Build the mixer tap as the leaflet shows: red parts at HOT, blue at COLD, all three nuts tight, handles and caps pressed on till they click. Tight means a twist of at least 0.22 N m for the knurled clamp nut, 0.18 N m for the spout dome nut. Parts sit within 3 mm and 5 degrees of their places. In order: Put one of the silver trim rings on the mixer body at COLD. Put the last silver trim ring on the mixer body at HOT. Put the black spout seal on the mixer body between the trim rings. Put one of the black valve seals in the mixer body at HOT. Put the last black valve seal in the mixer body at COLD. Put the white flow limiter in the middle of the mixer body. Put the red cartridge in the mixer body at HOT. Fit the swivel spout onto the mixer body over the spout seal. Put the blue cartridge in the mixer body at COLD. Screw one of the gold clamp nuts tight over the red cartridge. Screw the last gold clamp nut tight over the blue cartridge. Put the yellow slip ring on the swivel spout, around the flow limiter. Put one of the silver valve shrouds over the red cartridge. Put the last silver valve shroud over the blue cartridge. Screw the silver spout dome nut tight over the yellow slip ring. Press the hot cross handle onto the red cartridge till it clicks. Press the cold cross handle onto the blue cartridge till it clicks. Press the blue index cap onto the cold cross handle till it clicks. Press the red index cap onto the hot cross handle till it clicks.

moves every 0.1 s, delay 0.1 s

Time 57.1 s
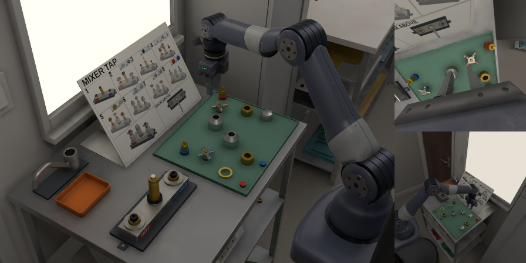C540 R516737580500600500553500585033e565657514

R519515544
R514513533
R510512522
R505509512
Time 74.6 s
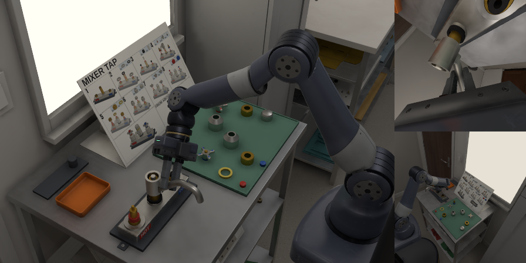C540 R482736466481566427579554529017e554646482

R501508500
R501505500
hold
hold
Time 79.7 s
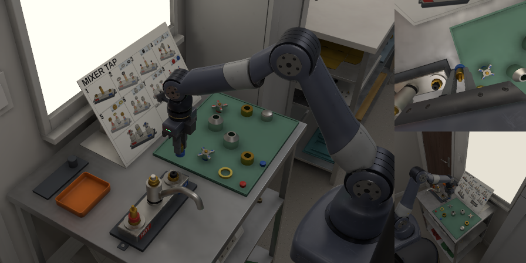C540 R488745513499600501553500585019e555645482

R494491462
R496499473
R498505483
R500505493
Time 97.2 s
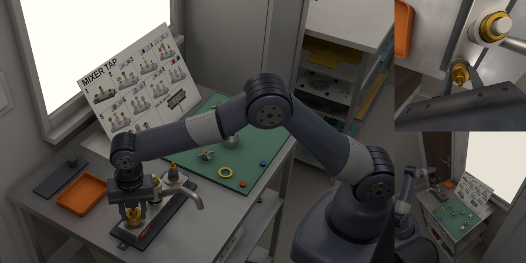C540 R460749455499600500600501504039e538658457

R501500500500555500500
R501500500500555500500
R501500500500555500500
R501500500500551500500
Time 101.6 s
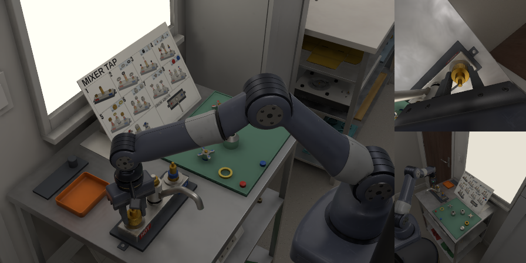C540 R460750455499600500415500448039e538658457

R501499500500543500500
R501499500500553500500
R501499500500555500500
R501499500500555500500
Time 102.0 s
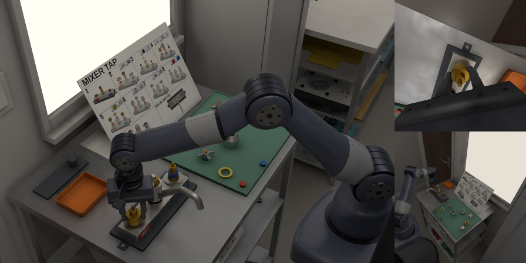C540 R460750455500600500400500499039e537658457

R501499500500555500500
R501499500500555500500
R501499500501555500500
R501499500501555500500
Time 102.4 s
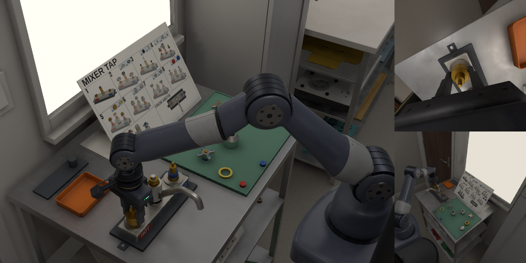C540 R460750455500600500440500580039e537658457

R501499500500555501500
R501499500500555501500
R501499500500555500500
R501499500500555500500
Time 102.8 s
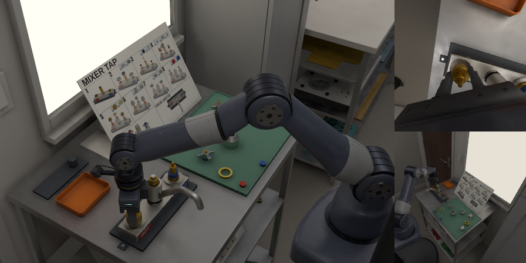C540 R460750455500600500519500598039e537658457

R501499500501554500500
R501499500501555500500
R501499500501556500500
R501499500501556500500
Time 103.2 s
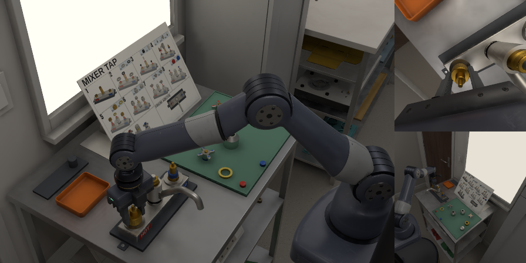C540 R460750455500600500579500562039e537658457

R501499500501554500500
R501499500500554500500
R501499500500555500500
R501499500500556500500
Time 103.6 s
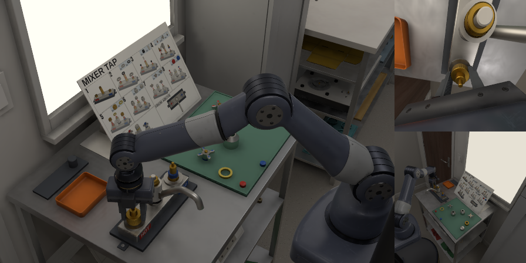C540 R460750455499600500599501484039e537658457

R501499500500555500500
R501499500500555500500
R501499500500551500500
R501499500500532500500
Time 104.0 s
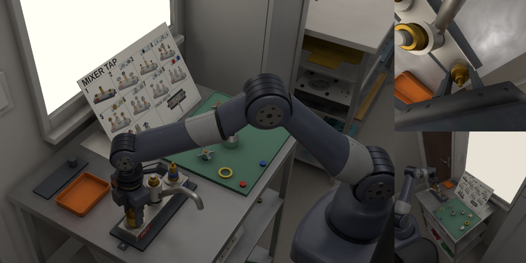C540 R460750455499600500555500416039e537658457

R501499500500512500500
hold
hold
R502499500500500500510
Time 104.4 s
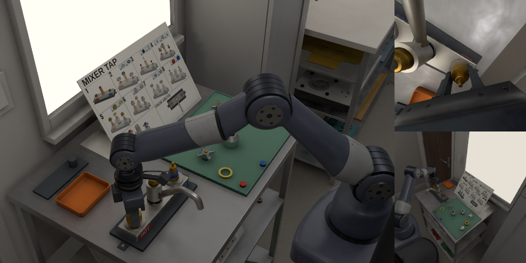C540 R460750455500600500528500404039e537658457

R502499500500496500507
R501499501500477500500
R501499501500457500500
R501499500500448500500
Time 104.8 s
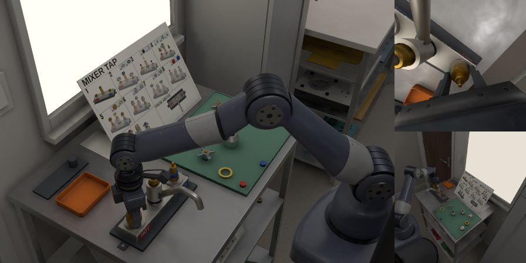C540 R460750455500600500550500413046e537658457

R501499500500445500500
R501499500500444500500
R501499501500445500500
R501499500499446500500
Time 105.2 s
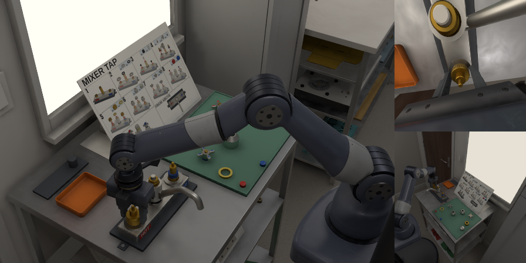C540 R460750455500600500597500478046e537658457

R502499500499445500500
R502499500500445500500
R501499501500446500500
R501500500500445500500
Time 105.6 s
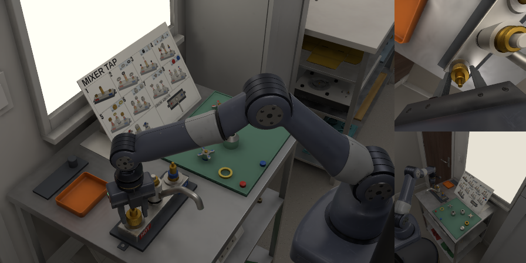C540 R460750455500600500588500548046e538658457

R501500500500445500500
R501499500500445500500
R501499501500444500500
R501499501500444500500
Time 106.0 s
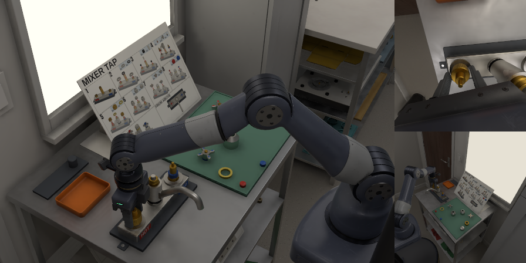C540 R460750455499600500525500597046e537658457

R501499500500445500500
R501499500500446500500
R501499500500445500500
R502499500500445500500
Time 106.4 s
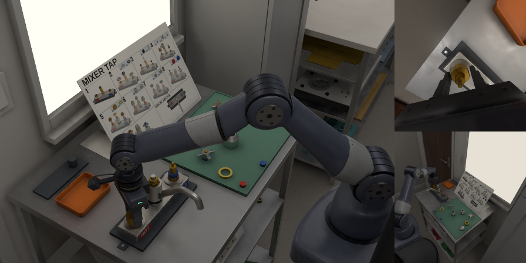C540 R460750455499600500436499577046e537658457

R502499500500445500500
R501499500500445500500
R501499501500445500500
R501499501500445500500
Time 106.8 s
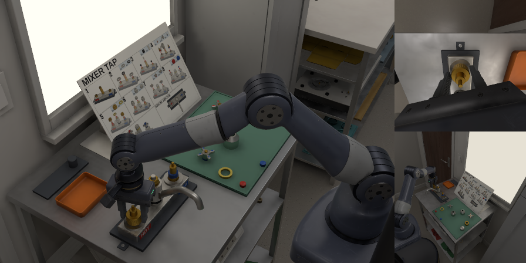C540 R460750455499600500401499516046e538658457

R501499500500449500477
R501499500500468500500
R501499500500488500500
hold
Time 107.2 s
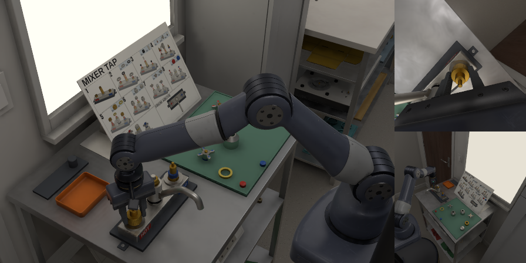C540 R460750455499600500414499449040e538658457

R501499500500504500500
R501499500500523500500
R501499500500544500500
R501499500500553500500
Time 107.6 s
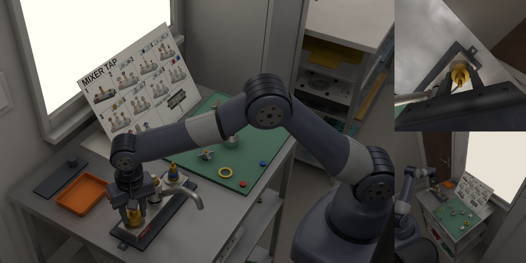C540 R460750455499600500408499461039e537658457

R501499500500555500500
R501499500500555500500
R501499500500554500500
R501499500500556500500
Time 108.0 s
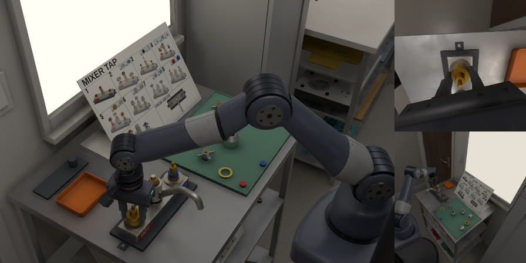C540 R460750455499600500408499539039e537658457

R501499500500555500500
R501499500500556500500
R501499500500555500500
R501499500500555500500
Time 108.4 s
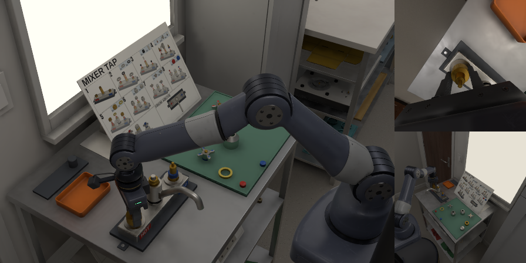C540 R460750455500600500468500595039e537658457

R501499500501556500500
R501499500501556500500
R501499500501554500500
R501499500501555500500
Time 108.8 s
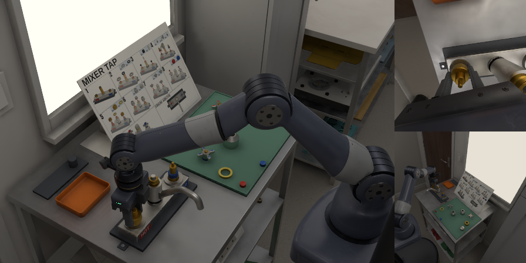C540 R460750455499600500557501582039e537658457

R501499500501555500500
R501499500500550500500
R501499500500543500500
R501499500500541500500
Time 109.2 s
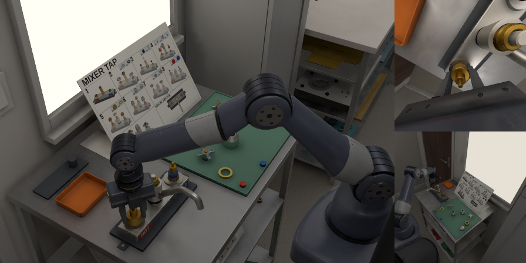C540 R460750455499600500596501528039e537658457

R501499501500540500500
R501499501500540500500
R501499501500539500500
R501499500500526500500
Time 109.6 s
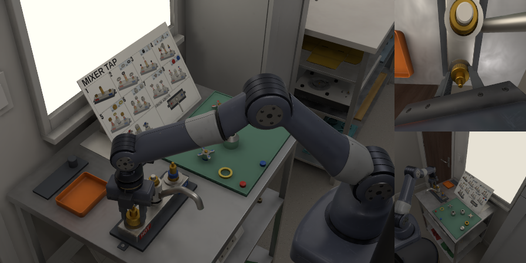C540 R460750455500600500595500470040e537658457

R501499501500510500500
hold
hold
R501499500500513500500
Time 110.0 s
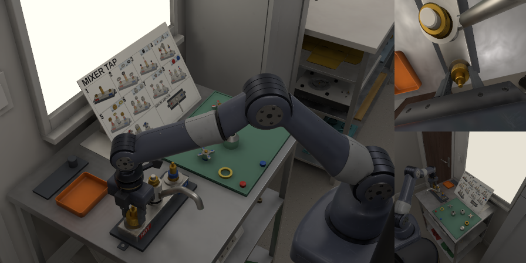C540 R460750455499600500586501449039e537658457

R501499500500525500500
R502499500500519500500
hold
hold
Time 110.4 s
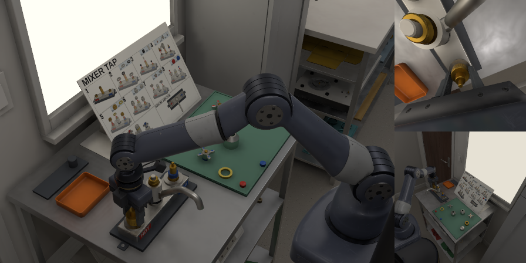C540 R460750455499600500573501431040e538658457

hold
hold
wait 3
R502499500500515500500
R502499500500526500500
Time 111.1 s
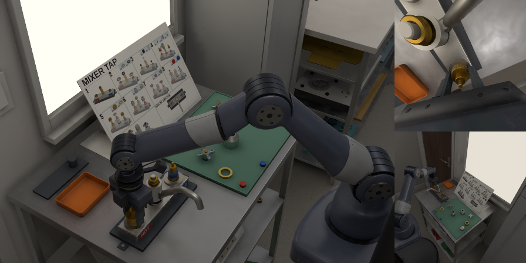C540 R460750455499600500566501425040e538657457

R502499500500519500500
hold
hold
R501499500500501500513
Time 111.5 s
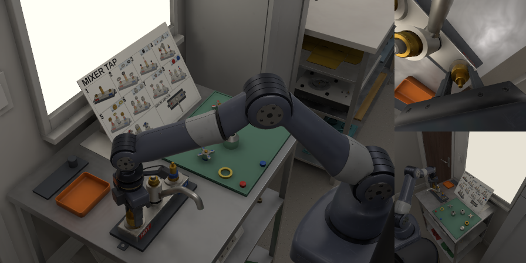C540 R460750455499600500554501416039e538657457

hold
hold
hold
R502497501
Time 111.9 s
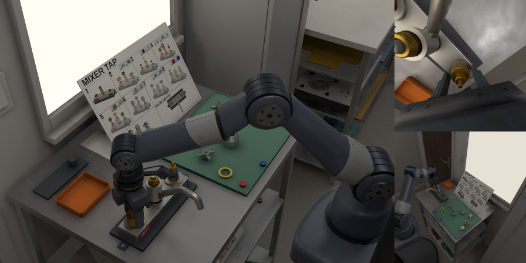C540 R460750455499600500553500415052e538658457

R503485502500499500500
R506472506500496500500
R513463518500489500500
R521460530500482500503
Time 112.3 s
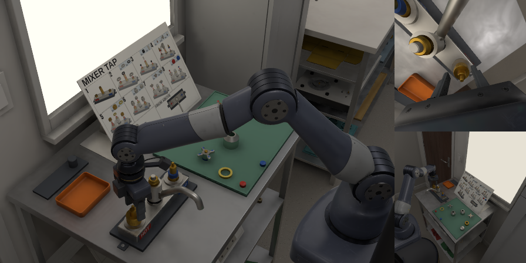C540 R462740458499600500560501420052e542652458

R528466540500476500500
R532476545500472500500
R534485549500470500500
R534490550500469500500
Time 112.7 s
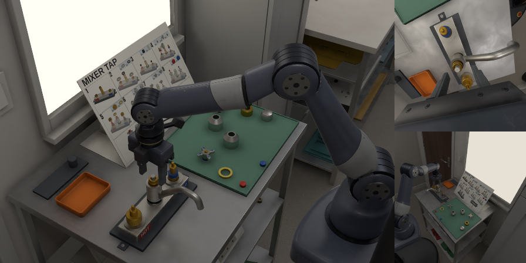C540 R476729477499600500586501449055e555642466

R534495551500469499500
R536498551501469499500
R536501552501469500500
R534502550500469500500
